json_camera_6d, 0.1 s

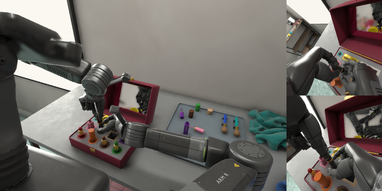R -168 125 710, -83 35 43, 20 -52 83, 17, tips 15 24 125, 15 69 126, 6 43 74, -10 40 66, -21 39 59. L -174 77 682, 1 87 49, 56 40 -73, 12, tips 15 -33 124, 23 -59 125, 6 -60 125, -10 -43 56, -22 -42 51. Base. Camera 559, 0 -85 -53
{"right": {"position": [-0.168, 0.125, 0.710], "rotation": [-0.517, -0.776, -0.361, 0.204, -0.521, 0.829], "gripper": 0.017, "thumb": [0.015, 0.024, 0.125], "index": [0.015, 0.069, 0.126], "middle": [0.006, 0.043, 0.074], "ring": [-0.010, 0.040, 0.066], "little": [-0.021, 0.039, 0.059]}, "left": {"position": [-0.174, 0.077, 0.682], "rotation": [0.831, -0.284, 0.478, 0.556, 0.403, -0.727], "gripper": 0.012, "thumb": [0.015, -0.033, 0.124], "index": [0.023, -0.059, 0.125], "middle": [0.006, -0.060, 0.125], "ring": [-0.010, -0.043, 0.056], "little": [-0.022, -0.042, 0.051]}, "base": [0.000, 0.000, 0.000]}

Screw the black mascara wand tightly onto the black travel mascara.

{"right": {"position": [-0.167, 0.125, 0.711], "rotation": [-0.517, -0.777, -0.361, 0.204, -0.521, 0.829], "gripper": 0.008, "thumb": [0.015, 0.030, 0.125], "index": [0.015, 0.062, 0.126], "middle": [0.006, 0.043, 0.074], "ring": [-0.010, 0.040, 0.066], "little": [-0.021, 0.038, 0.059]}, "left": {"position": [-0.174, 0.080, 0.684], "rotation": [0.831, -0.281, 0.479, 0.556, 0.402, -0.728], "gripper": 0.000, "thumb": [0.016, -0.044, 0.121], "index": [0.022, -0.054, 0.124], "middle": [0.006, -0.055, 0.123], "ring": [-0.011, -0.043, 0.056], "little": [-0.021, -0.041, 0.052]}, "base": [0.000, 0.000, 0.000]}
